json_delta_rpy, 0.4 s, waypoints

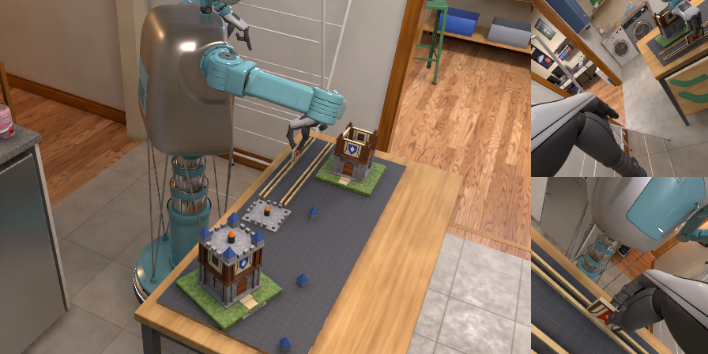R 360 -148 69, 0 0 -100, -70 71 0, 3, tips 15 38 125, 25 56 126, 7 57 125. L 288 392 234, 0 0 -100, -92 39 0, 64, tips 15 8 124, 15 -100 126, 6 -43 74. Base. Camera -339 -1626 1059, 30 76 -57, 94 -32 7

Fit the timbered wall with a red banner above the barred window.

{"right": {"position": {"x": 6.2, "y": -5.0, "z": 36.1}, "rotation": {"roll": 0.0, "pitch": 0.0, "yaw": -5.8}, "grip": 0.00, "thumb": {"thumb_x": 1.0, "thumb_y": 13.0, "thumb_z": -4.0}, "index": {"index_x": -1.9, "index_y": -9.2, "index_z": -3.3}, "middle": {"middle_x": -1.1, "middle_y": -5.1, "middle_z": -2.6}}, "left": {"position": {"x": 0.0, "y": -0.1, "z": 0.0}, "thumb": {"thumb_x": 0.1, "thumb_y": -0.8, "thumb_z": 0.0}, "index": {"index_x": 0.0, "index_y": -1.5, "index_z": -0.1}, "middle": {"middle_x": 0.0, "middle_y": 0.0, "middle_z": 0.1}}}
